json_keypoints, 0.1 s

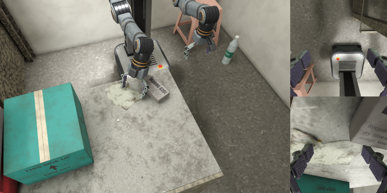R 677 -263 789, 24 -33 -91, 79 61 -1, 97. L 596 96 829, 0 0 -100, 0 -100 0, 106. Camera 1212 -388 1590, -52 18 -84, 32 95 1
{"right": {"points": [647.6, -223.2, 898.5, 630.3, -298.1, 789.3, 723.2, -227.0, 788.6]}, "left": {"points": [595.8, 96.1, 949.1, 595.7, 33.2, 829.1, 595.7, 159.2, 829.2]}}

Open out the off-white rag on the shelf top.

{"right": {"points": [650.3, -220.4, 895.4, 633.2, -293.7, 785.5, 725.4, -224.4, 785.6]}, "left": {"points": [596.7, 96.1, 948.5, 596.6, 33.2, 828.4, 596.5, 159.2, 828.5]}}
